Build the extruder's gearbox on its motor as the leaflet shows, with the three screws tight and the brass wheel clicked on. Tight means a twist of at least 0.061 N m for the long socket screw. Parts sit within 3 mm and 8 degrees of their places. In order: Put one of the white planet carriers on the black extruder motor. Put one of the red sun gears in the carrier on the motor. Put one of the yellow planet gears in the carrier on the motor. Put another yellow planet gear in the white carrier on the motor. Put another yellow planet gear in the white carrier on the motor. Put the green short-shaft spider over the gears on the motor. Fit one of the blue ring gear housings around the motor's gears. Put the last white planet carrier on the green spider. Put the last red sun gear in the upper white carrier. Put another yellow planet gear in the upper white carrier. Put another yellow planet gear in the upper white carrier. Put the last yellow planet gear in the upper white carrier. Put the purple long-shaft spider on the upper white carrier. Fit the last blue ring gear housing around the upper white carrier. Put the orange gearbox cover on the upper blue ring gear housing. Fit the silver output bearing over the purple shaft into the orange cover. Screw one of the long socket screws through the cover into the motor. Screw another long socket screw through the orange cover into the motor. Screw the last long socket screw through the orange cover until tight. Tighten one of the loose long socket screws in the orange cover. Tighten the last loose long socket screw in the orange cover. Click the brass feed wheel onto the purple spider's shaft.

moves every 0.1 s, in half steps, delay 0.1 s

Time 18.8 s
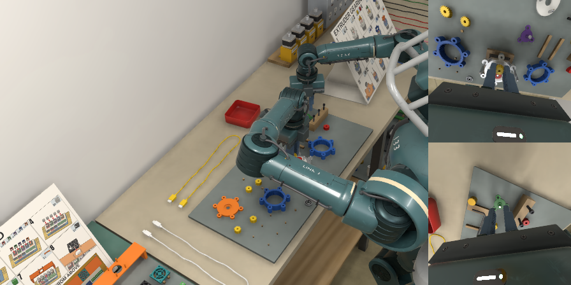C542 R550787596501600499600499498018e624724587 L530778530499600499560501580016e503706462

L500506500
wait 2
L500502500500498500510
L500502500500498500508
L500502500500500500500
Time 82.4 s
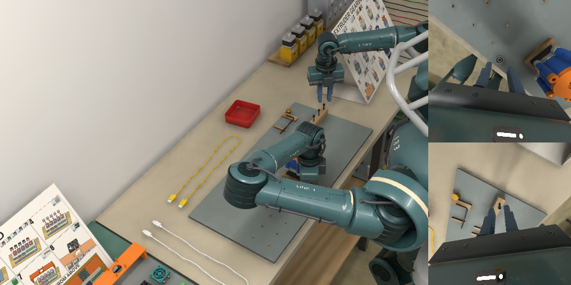C542 R565778595501600499600499506020e639720590 L538784498500600499512501599035e496706440

L500528500
hold
hold
L500510500
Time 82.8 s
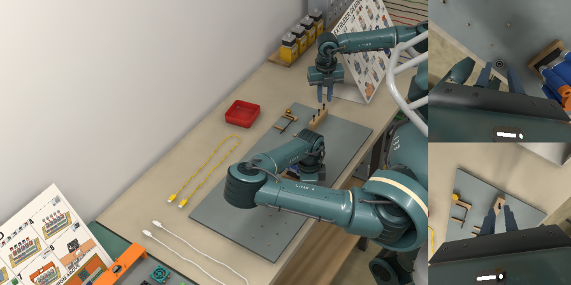C542 R565778595501600499600499506020e639720590 L538789498500600500512500599035e495708441

L500522500
L500528500
L500524500
L500516500
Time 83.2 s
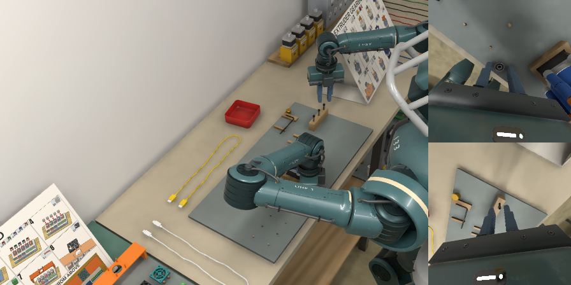C542 R565778595501600499600499506020e639720590 L538793498500600499512501599035e495710442

hold
hold
L500500500500500500466
hold
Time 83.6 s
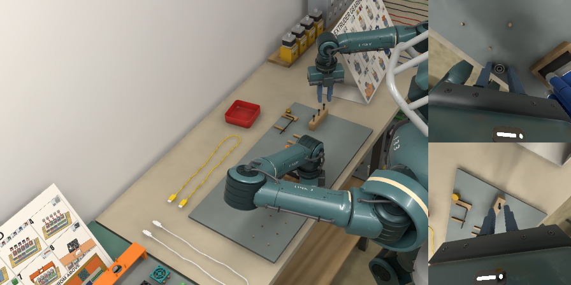C542 R565778595501600499600499506020e639720590 L538795498500600500512500599033e495711443

hold
hold
L500496500
L500476500
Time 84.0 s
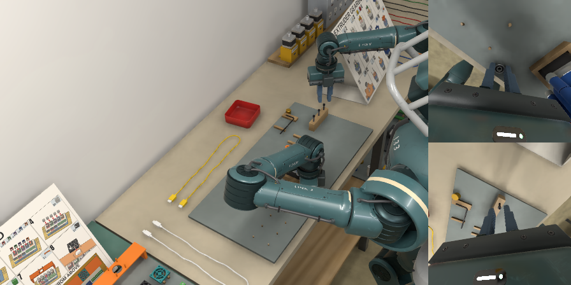C542 R565778595501600499600499506020e639720590 L538795498500600500512500599020e495711443

L500452500
L501432502
L500420504
L497414519e512456497
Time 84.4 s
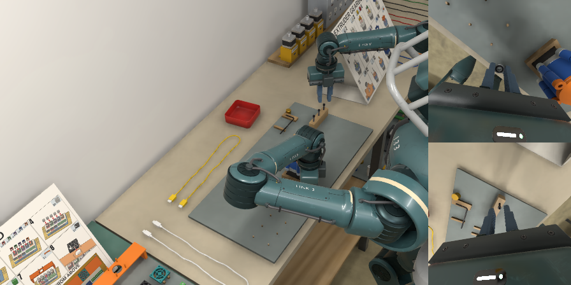C542 R565778595501600499600499506020e639720590 L538784498500600500512500599020e496707441

L494416537e516456513
L491426567
L488438590
L487450603
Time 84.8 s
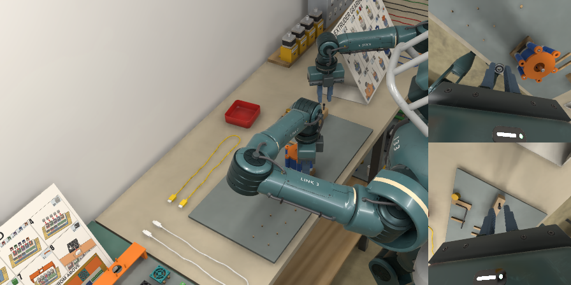C542 R565778595501600499600499506020e639720590 L537767508500600499511501599020e498699443

L487462601
L490490574
L495514544
L496520517
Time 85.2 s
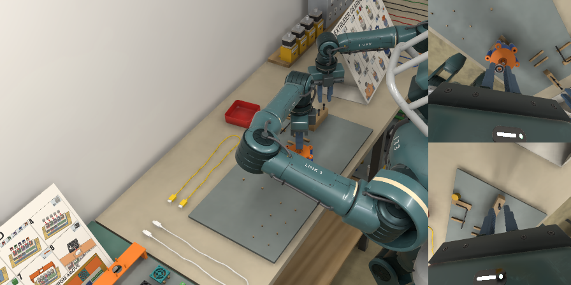C542 R565778595501600499600499506020e639720590 L535762526500600499512501599020e504697457

hold
L500502500
hold
R500502500 L500502500
R499516498 L500508500
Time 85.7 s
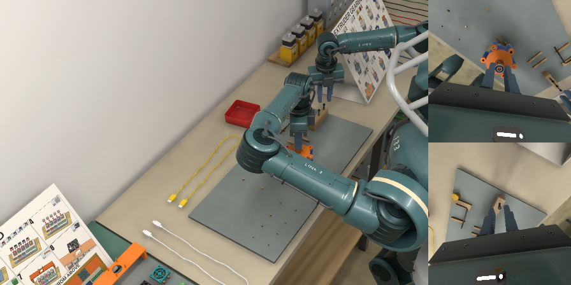C542 R565778595501600499600499506020e639720590 L534764528500600500511500599020e504699459

R499528498 L502518499
R500524500 L502524499
R500510500 L500524500
R500502500 L500520500
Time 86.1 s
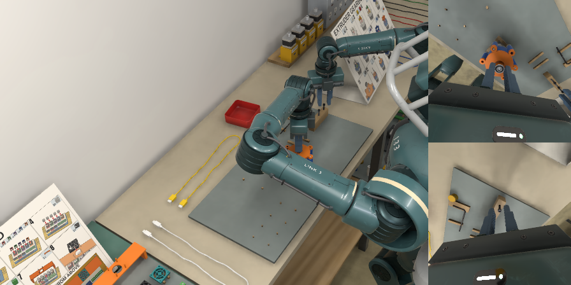C542 R565782595501600499600499506020e639721590 L534767527500600500511500599020e504700459

L500516500
L500510500
hold
hold
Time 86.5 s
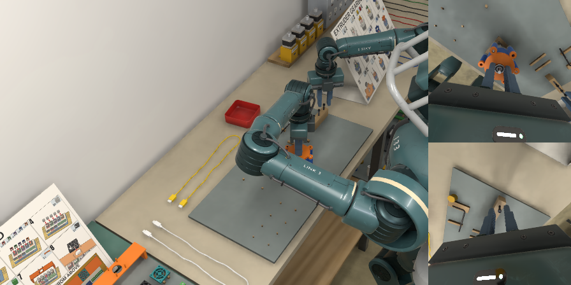C542 R565782595501600499600499506020e639721590 L534770527500600500511500599020e503702460

R500500500500500500480 L500502500500500500510
L500502500500500500509
hold
hold
hold
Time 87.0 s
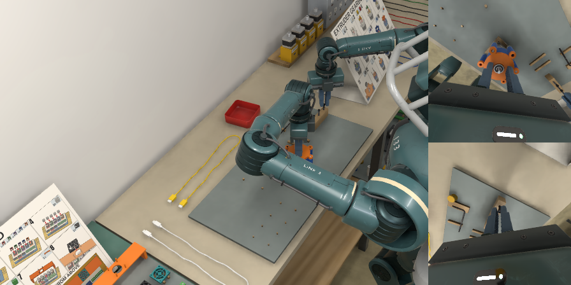C542 R565782595501600499600499506007e639722590 L534770528500600500512500599029e504702460

hold
R498484501 L498490496
R498458501 L498468494e503478492
R499430498 L488448481
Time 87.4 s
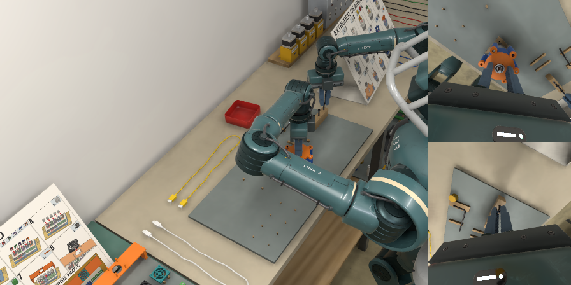C542 R565780595501600499600499506007e639721590 L534768527500600500512501599029e503702460

R498414496500498500500 L472442455
R489410479500484500500 L455456426
R471416452499464498500 L443482407
R452434423501444497500e447462488 L439500398e474508387
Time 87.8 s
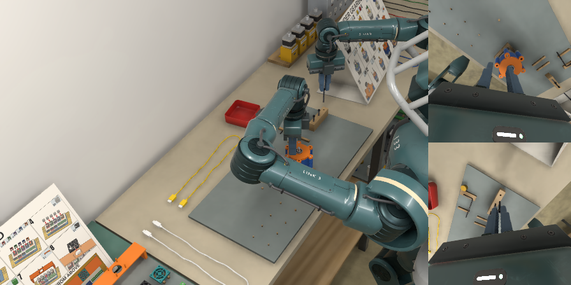C542 R563762592500600499599500513007e639715589 L528758516500600500511500599029e501697449

R440458400500428500500 L437506394e480512382
R434476387500418500500 L437506394e488518381
R431484384500414500500 L436506395498500501500e497526382
R428486383500414500500 L438508396e506530382
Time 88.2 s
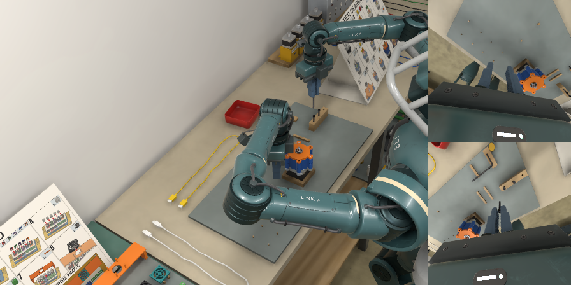C542 R551754571501600500579499562007e625709586 L515759494500600500511500599029e496699424

R428486383498414501500 L438508396
R430484382498414501500 L451514415
R430486382500414500500 L469528448
R440492400500426500500 L486530478
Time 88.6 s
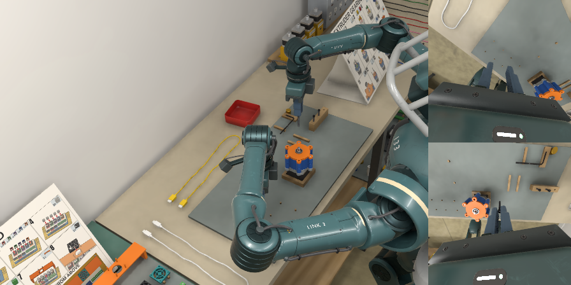C542 R536751546501600500527500596007e606707577 L503762475501600500511500599029e499707401

R457504429500446500500 L495518493
R477510462499470503500
R491506484499488503500
hold
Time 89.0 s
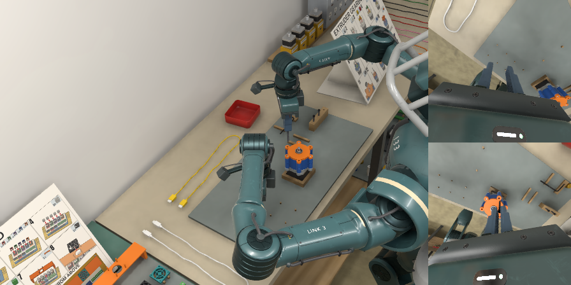C542 R528751533501600500494500600007e593707567 L502765473500600499512501599029e499709398

hold
hold
R499510503500476500500
R499520503498456501500
R499526503497464499500
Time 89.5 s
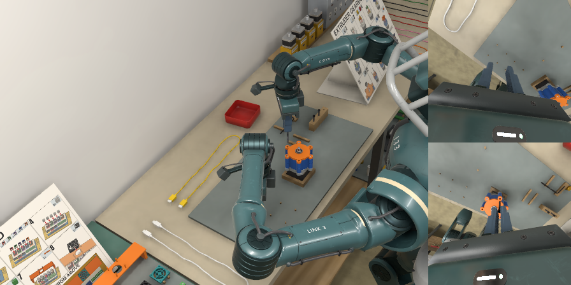C542 R528752533501600500487500599007e593708567 L502765473500600499512501599029e499709398

R498526501
R500530500
R500536500
R501544502
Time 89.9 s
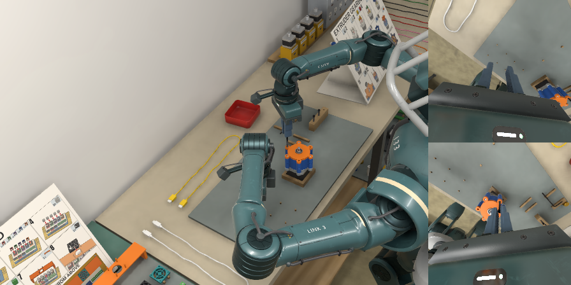C542 R527757533501600499472501596007e593711568 L502765473500600499512501599029e499709398

R500546500
R502540499
R500530500
R500516500
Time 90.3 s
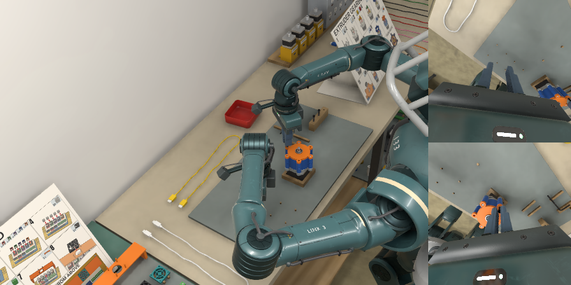C542 R528766533501600499472501596007e593716569 L502765473500600499512501599029e499709398

R500506500
hold
hold
R498502501500550500500
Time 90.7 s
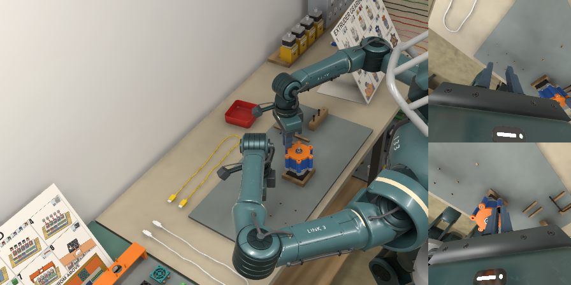C542 R528768533501600499472501596007e593717569 L502765473500600499512501599029e499709398

R498502501500600500500e503492501
R499502503501624502500
R499502503501624502500
R499502503500624500500
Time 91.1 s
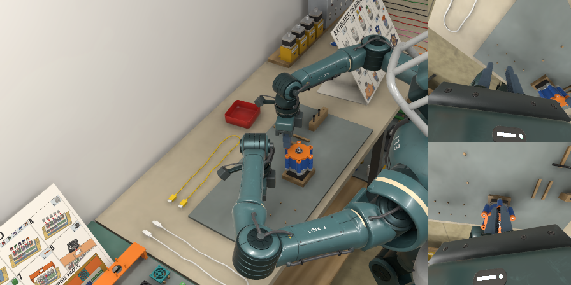C542 R528768533500600499538501592007e594715569 L503765473500600499512501599029e499709398

R501502502500626500500
R501502502502626499500
R501502502500624500500e502486499
R501502502500624500500
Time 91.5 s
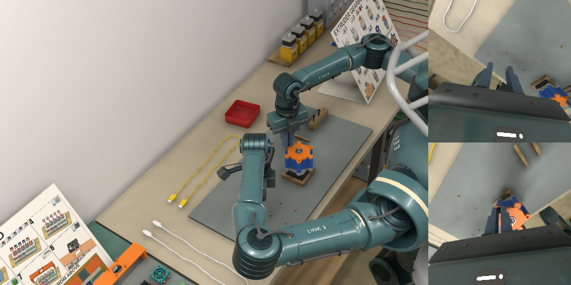C542 R528768533500600500596500528007e594714569 L502765473500600499512501599029e499709398

R501502502500626500500
R500502500500626500500
R500502500500624500500
R500502500500624500500
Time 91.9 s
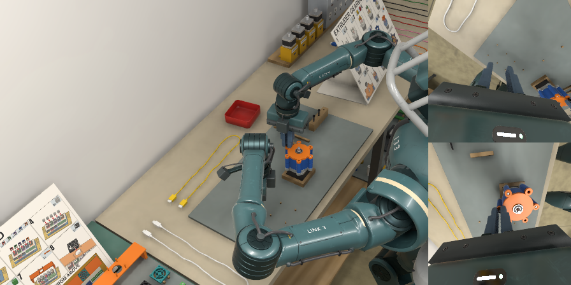C542 R528768534500600500582500442007e594712569 L502765473500600499512501599029e499709398

R500502500500624500500
R500502500500626500500
R500502500499624498500e497480493
R500502500499624498500
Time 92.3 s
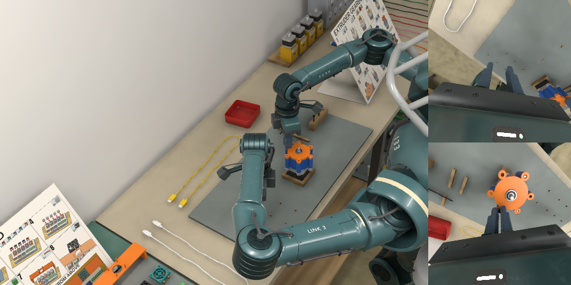C542 R528768533500600500506500400007e594710568 L502765473500600499512501599029e499709398

R500502500502624499500
R500502500502626499500
R500502500500626500500
R500500500500624500500
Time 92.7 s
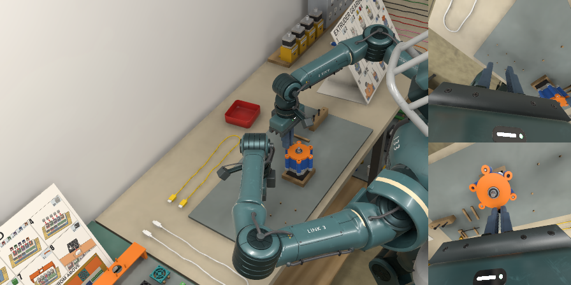C542 R528768533501600500426501433007e594706567 L502765473500600499512501599029e499709398

R500500500500624500500
R500500500500624500500
R498500501502624499500
R498500501500626500500
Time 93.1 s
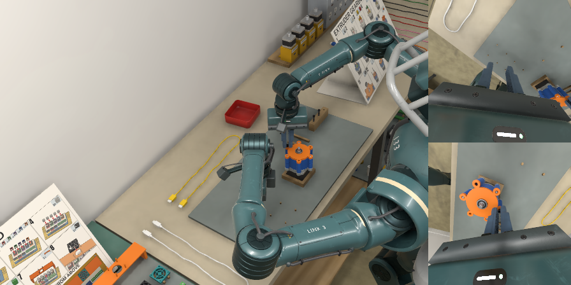C542 R528768533501600499401501516007e594703566 L502765473500600499512501599029e499709398

R498500501500616500510
R498500501500576500507
hold
hold
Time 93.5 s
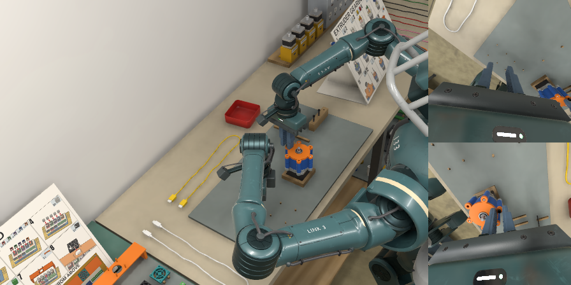C542 R528768533501600499433501574014e594700565 L502765473500600499512501599029e499709398

R502500499500492500500
R502500499500450500500
R500502500500404500500
R500502500500380500500
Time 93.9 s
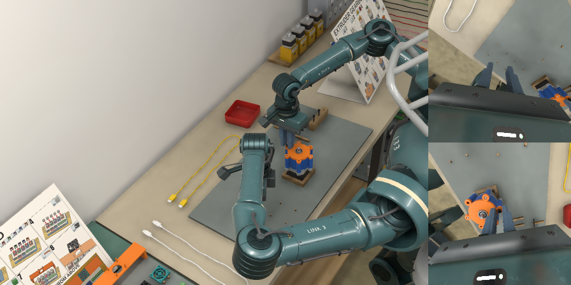C542 R528768533501600499417501556014e594701565 L502765473500600499512501599029e499709398

R500502500500376500500
R502500499500376500500
R500500500501376502500
R500500500498376501500
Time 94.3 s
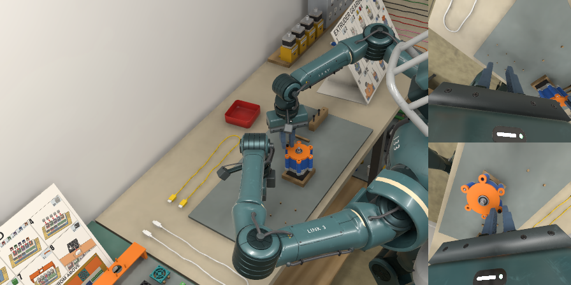C542 R528769533501600500404501472014e594705567 L502765473500600499512501599029e499709398

R501502502500374500500
R501500502500374500500
R500500500500374500500e501506502
R500500500500376500500
